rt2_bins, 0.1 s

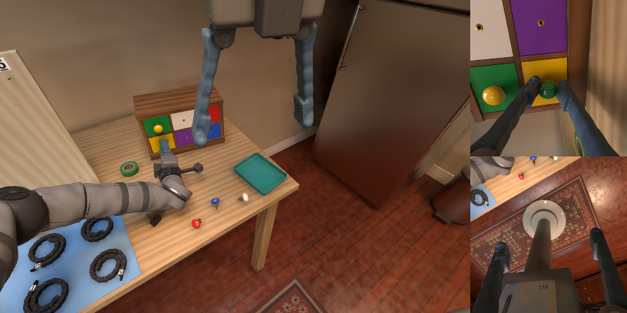R 327 -94 1255, 0 0 -100, 5 -100 0, 124. L 760 98 870, 98 14 -12, -15 22 -96, 27. Camera 100 -18 1430, 70 -16 -70, -22 -98 0

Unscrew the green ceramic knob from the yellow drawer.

0 128 128 128 128 128 128 0 128 128 128 128 128 128 217
